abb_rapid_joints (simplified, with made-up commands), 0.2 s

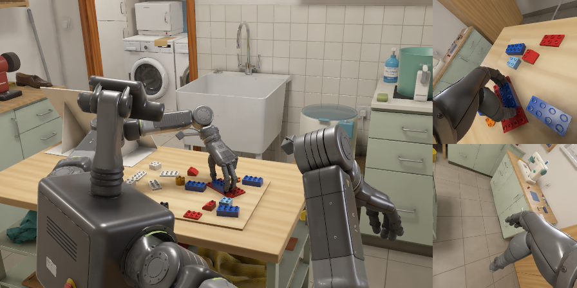R joints 146 89 -78 122 95 -111 42, 330 -407 232, 0 0 -100, 98 -20 0, 96, tips 15 -12 123, 21 106 124, 4 106 125, -13 107 122, -28 104 102. L joints 109 48 -95 75 129 -76 -70, 562 226 35, 3 -1 -100, 5 100 -1, 57, tips 15 -10 124, 24 -81 125, 6 -82 125, -10 -43 56, -22 -41 51. Torso joints 167. Base. Camera -296 -776 687, 60 71 -36, 76 -65 -3
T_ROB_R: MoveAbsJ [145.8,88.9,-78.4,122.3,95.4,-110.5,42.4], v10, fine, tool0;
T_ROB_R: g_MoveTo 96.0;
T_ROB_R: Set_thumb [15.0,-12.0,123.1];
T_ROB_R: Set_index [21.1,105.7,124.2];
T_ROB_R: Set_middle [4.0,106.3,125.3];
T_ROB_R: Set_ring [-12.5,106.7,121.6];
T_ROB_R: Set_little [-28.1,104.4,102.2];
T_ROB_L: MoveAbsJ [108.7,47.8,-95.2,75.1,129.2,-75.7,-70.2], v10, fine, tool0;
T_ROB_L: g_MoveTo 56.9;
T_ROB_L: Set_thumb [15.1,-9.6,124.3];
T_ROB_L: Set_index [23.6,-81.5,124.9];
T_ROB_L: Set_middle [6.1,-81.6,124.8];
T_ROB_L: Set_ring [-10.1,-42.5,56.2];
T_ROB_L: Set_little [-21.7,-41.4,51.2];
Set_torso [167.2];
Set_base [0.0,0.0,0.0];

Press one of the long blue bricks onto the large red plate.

T_ROB_R: MoveAbsJ [145.8,88.9,-78.4,122.2,95.4,-110.5,42.4], v10, fine, tool0;
T_ROB_L: MoveAbsJ [108.6,47.8,-95.1,75.0,129.1,-75.7,-70.2], v10, fine, tool0;
T_ROB_L: g_MoveTo 41.9;
T_ROB_L: Set_thumb [16.6,-35.1,119.8];
T_ROB_L: Set_index [23.1,-69.4,123.9];
T_ROB_L: Set_middle [6.1,-69.6,122.3];
T_ROB_L: Set_ring [-10.2,-42.8,55.9];
T_ROB_L: Set_little [-21.2,-41.0,51.6];
Set_base [-0.2,-0.1,0.0];
